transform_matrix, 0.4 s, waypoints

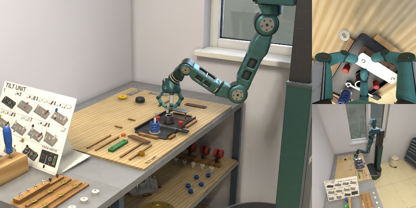R 486 141 836, 8 -1 -100, -99 -7 -8, 34, tips 0 -23 135, 23 13 136, -23 13 136. Base. Camera -613 2077 1629, 49 -81 -33, -85 -52 0
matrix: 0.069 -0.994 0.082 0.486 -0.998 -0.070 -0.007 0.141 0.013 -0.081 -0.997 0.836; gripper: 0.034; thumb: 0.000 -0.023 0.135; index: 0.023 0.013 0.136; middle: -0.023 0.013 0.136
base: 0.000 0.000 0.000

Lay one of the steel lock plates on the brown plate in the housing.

matrix: 0.069 -0.994 0.088 0.486 -0.998 -0.069 0.002 0.142 0.004 -0.088 -0.996 0.808; gripper: 0.019; index: 0.019 0.011 0.134; middle: -0.019 0.011 0.134
